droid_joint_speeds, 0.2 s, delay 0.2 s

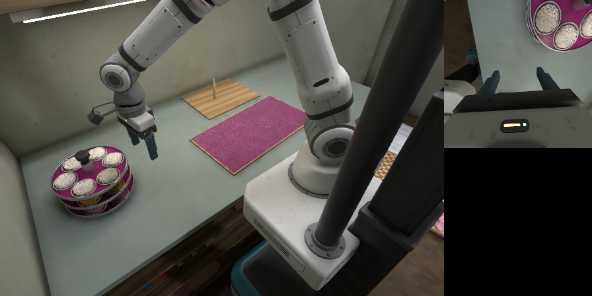R joints -49 21 108 0 51 129, 382 372 1006, 1 1 -100, 99 17 1, 80. Torso joints 500. Base. Camera -183 499 1469, 61 -42 -67, -60 -80 -4

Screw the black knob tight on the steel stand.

[0.00, 0.00, 0.00, 0.00, 0.00, 0.00, 0.27, 0.000, 0.000, 0.000, 0.00]
